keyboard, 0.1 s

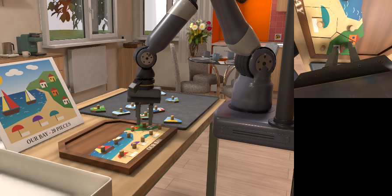R -9 334 993, -1 100 0, -99 -1 12, 30. Base. Camera 376, 0 24 97, 100 0 0

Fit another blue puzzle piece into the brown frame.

> d2 r8 w16 e1
